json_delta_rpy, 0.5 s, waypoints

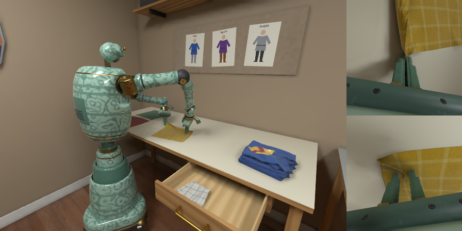R 476 -360 822, 15 26 -95, -93 -28 -23, 20. L 492 -112 822, -33 -41 -85, -94 13 31, 2. Base. Camera -508 -1090 1320, 72 63 -29, 66 -75 -1

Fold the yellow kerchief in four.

{"right": {"position": {"x": -0.5, "y": -3.8, "z": -0.3}, "rotation": {"roll": -1.6, "pitch": 0.9, "yaw": -0.1}}, "left": {"position": {"x": 0.0, "y": -0.8, "z": 1.0}, "rotation": {"roll": -0.4, "pitch": 0.3, "yaw": 0.0}, "grip": 0.00}}
